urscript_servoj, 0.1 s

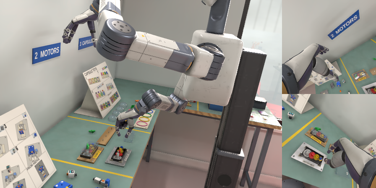R joints 14 11 -65 115 -18 -95 63, 372 33 102, 2 1 -100, 100 -1 2, 10, tips 15 29 124, 15 64 125, 7 43 72, -10 40 64, -21 39 58. L joints 100 37 -71 103 -110 97 -118, 568 126 514, 0 0 -100, -100 0 0, 96, tips 15 12 123, 21 -106 124, 4 -106 125, -13 -107 122, -28 -104 102. Torso joints 808. Camera 133 1205 688, 14 -94 -30, -97 -19 13
servoj([0.2357, 0.1882, -1.1369, 2.0089, -0.3106, -1.6522, 1.1077]) # right
rq_move(229) # right
set_thumb([0.015, 0.029, 0.124]) # right
set_index([0.015, 0.064, 0.125]) # right
set_middle([0.007, 0.043, 0.072]) # right
set_ring([-0.010, 0.040, 0.064]) # right
set_little([-0.021, 0.039, 0.058]) # right
servoj([1.7434, 0.6385, -1.2351, 1.8025, -1.9285, 1.6909, -2.0630]) # left
rq_move(0) # left
set_thumb([0.015, 0.012, 0.123]) # left
set_index([0.021, -0.106, 0.124]) # left
set_middle([0.004, -0.106, 0.125]) # left
set_ring([-0.013, -0.107, 0.122]) # left
set_little([-0.028, -0.104, 0.102]) # left
set_torso([0.808])

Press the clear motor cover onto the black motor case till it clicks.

servoj([0.2420, 0.1805, -1.1307, 2.0281, -0.3058, -1.6798, 1.0919]) # right
set_index([0.015, 0.065, 0.125]) # right
set_middle([0.006, 0.043, 0.074]) # right
set_ring([-0.010, 0.040, 0.066]) # right
set_little([-0.021, 0.039, 0.059]) # right
